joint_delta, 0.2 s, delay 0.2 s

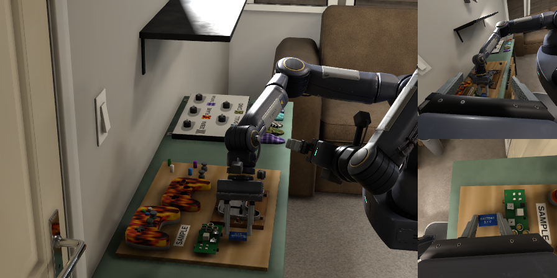R joints -8 86 52 67 121 -48 -32, 491 239 864, -4 52 -85, 100 7 0, 43. L joints 74 7 16 107 47 97 21, 324 346 1132, 44 -86 -26, -86 -31 -40, 110. Torso joints 539. Base. Camera 358 1631 1700, 13 -91 -39, -99 -15 1

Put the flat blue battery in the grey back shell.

R501425465575479546662490 B500500500
